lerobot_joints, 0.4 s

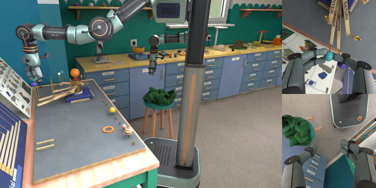R joints -46 4 130 1 -84 -80, 174 -255 46, 0 -3 -100, 13 99 -3, 60, tips 0 -39 146, 12 38 146, -12 38 146. L joints 46 20 46 18 -89 -41, 634 419 154, 9 -5 -99, -89 45 -11, 12, tips 0 16 128, 12 -12 130, -12 -14 130. Torso joints 798. Base. Camera -64 1181 477, 21 -90 -39, -97 -23 1
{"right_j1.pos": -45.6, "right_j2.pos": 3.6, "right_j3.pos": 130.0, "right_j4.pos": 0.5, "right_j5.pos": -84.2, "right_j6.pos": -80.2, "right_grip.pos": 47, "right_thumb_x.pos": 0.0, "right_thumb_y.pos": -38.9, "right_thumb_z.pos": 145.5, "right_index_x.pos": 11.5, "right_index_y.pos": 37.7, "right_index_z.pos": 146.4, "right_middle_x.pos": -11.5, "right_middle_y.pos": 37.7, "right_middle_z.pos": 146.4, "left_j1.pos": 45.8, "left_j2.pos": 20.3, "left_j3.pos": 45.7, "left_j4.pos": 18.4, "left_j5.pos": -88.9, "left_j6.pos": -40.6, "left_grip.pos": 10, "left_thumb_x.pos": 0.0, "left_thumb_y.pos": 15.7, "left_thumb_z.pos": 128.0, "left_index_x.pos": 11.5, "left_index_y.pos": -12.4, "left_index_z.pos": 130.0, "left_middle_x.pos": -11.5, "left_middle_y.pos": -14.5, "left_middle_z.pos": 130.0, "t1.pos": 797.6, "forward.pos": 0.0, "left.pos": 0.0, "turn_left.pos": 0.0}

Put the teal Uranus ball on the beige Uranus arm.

{"right_j1.pos": -45.4, "right_j2.pos": 3.4, "right_j3.pos": 129.9, "right_j4.pos": 0.4, "right_j5.pos": -84.4, "right_j6.pos": -80.3, "right_grip.pos": 47, "right_thumb_x.pos": 0.0, "right_thumb_y.pos": -38.7, "right_thumb_z.pos": 145.6, "right_index_x.pos": 11.5, "right_index_y.pos": 38.3, "right_index_z.pos": 146.5, "right_middle_x.pos": -11.5, "right_middle_y.pos": 38.3, "right_middle_z.pos": 146.5, "left_j1.pos": 44.0, "left_j2.pos": 18.7, "left_j3.pos": 48.6, "left_j4.pos": 13.6, "left_j5.pos": -88.1, "left_j6.pos": 4.3, "left_grip.pos": 0, "left_thumb_x.pos": 0.0, "left_thumb_y.pos": 2.0, "left_thumb_z.pos": 121.4, "left_index_x.pos": 11.5, "left_index_y.pos": 1.6, "left_index_z.pos": 121.1, "left_middle_x.pos": -11.5, "left_middle_y.pos": 0.5, "left_middle_z.pos": 121.0, "t1.pos": 797.3, "forward.pos": 0.0, "left.pos": 0.1, "turn_left.pos": 0.0}
